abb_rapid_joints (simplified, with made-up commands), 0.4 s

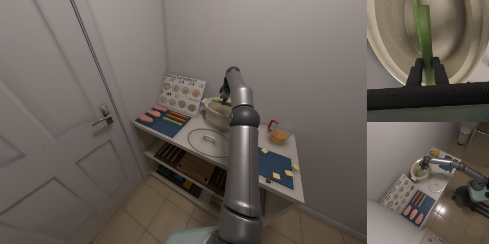R joints 19 50 8 37 -7 74 -68, 754 -209 193, 30 -9 -95, -76 58 -29, 19. Torso joints 440. Base. Head -5 38. Camera 19 142 614, 78 -7 -62, -9 -100 0
MoveAbsJ [18.8,50.4,7.7,37.5,-6.6,74.3,-68.1], v10, fine, tool0;
g_MoveTo 18.7;
Set_torso [439.6];
Set_base [0.0,0.0,0.0];
Set_head [-5.0,38.1];

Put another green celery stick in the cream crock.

MoveAbsJ [20.3,56.8,7.6,25.8,-6.7,77.9,-70.6], v150, fine, tool0;
g_MoveTo 15.2;
Set_head [-4.9,37.9];
